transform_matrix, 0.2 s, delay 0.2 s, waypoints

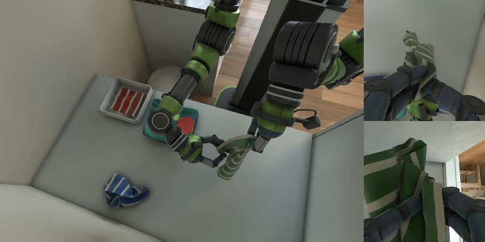R 535 -76 186, -38 81 -46, -89 -45 -6, 5, tips 0 -11 143, 12 11 145, -12 11 145. L 525 -24 363, 20 2 -98, 97 12 20, 0, tips 0 4 145, 12 -4 146, -12 -4 148. Base. Camera 709 -109 831, -32 -20 -93, -43 90 -5
right matrix: 0.252 -0.892 -0.376 0.535 -0.385 -0.449 0.806 -0.076 -0.888 -0.058 -0.456 0.186; gripper: 0.005; thumb: 0.000 -0.011 0.143; index: 0.012 0.011 0.145; middle: -0.012 0.011 0.145
left matrix: -0.121 0.972 0.202 0.525 0.993 0.119 0.020 -0.024 -0.004 0.203 -0.979 0.363; gripper: 0.000; thumb: 0.000 0.004 0.145; index: 0.012 -0.004 0.146; middle: -0.012 -0.004 0.148
base: 0.000 0.000 0.000

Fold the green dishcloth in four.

right matrix: 0.255 -0.892 -0.374 0.535 -0.391 -0.449 0.804 -0.076 -0.884 -0.059 -0.463 0.186; gripper: 0.013; thumb: 0.000 -0.016 0.146; index: 0.012 0.014 0.147; middle: -0.012 0.014 0.147
left matrix: -0.122 0.972 0.202 0.525 0.992 0.122 0.015 -0.023 -0.010 0.203 -0.979 0.363; thumb: 0.000 -0.026 0.125; index: 0.012 0.019 0.133; middle: -0.012 0.022 0.133
